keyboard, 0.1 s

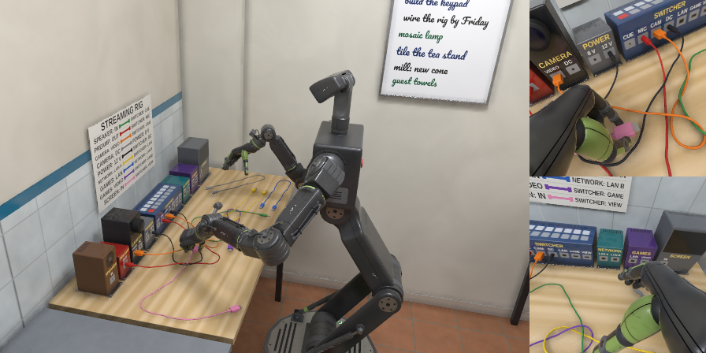R -101 846 1899, -22 88 -42, -87 2 49, 96, tips 15 -12 123, 21 106 124, 4 106 125, -13 107 122, -28 104 102. L -226 987 1477, 10 93 34, 96 0 -28, 8, tips 16 -30 125, 15 -60 125, 7 -45 63, -10 -43 56, -22 -42 51. Base. Camera 1826, 2 42 91, 100 -4 0

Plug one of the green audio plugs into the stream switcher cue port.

L> a5 s1 q3 x8
